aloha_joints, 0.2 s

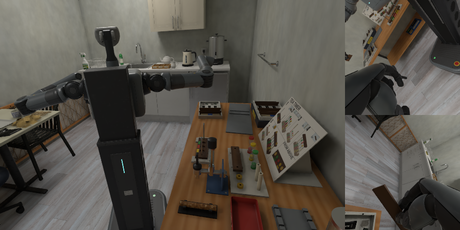R joints -5 87 15 88 101 -60 -56, 538 -601 233, 26 -28 -93, 75 66 1, 0, tips 17 38 123, 24 54 125, 6 54 124, -14 43 56. L joints -10 76 15 139 105 -78 -73, 394 257 173, 34 4 -94, 33 93 15, 25, tips 18 -18 107, 27 -75 109, 6 -44 75, -13 -40 67. Torso joints 641. Base. Camera -1031 -206 662, 91 -8 -41, -11 -99 -6
[-0.166, 1.327, 0.258, 2.429, 1.839, -1.368, -1.280, 0.26, 0.018, -0.018, 0.107, 0.027, -0.075, 0.109, 0.006, -0.044, 0.075, -0.013, -0.040, 0.067, -0.084, 1.510, 0.268, 1.535, 1.766, -1.050, -0.973, 0.00, 0.017, 0.038, 0.123, 0.024, 0.054, 0.125, 0.006, 0.054, 0.124, -0.014, 0.043, 0.056, 0.641, 0.000, 0.000, 0.000]

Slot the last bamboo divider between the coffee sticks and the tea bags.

[-0.162, 1.328, 0.254, 2.427, 1.839, -1.367, -1.280, 0.26, 0.018, -0.018, 0.107, 0.027, -0.075, 0.109, 0.006, -0.044, 0.075, -0.013, -0.040, 0.067, -0.082, 1.511, 0.266, 1.535, 1.766, -1.050, -0.973, 0.00, 0.021, 0.063, 0.113, 0.023, 0.038, 0.118, 0.006, 0.044, 0.119, -0.014, 0.043, 0.056, 0.641, 0.000, 0.000, 0.000]
